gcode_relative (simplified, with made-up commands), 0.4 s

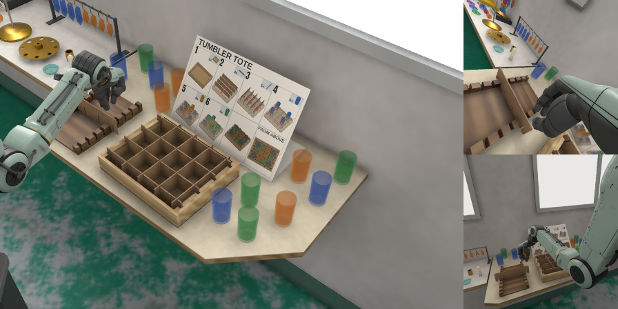R 594 -248 134, 3 1 -100, 97 -23 3, 12, tips 20 40 148, 30 71 150, 8 72 150, -13 48 79. Base. Camera -646 -470 1160, 69 -9 -72, -10 -99 3

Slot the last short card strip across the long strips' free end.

G91 G1 X35.7 Y36.6 Z-3.3 A0.3 B0.7 C-15.7 S12.0
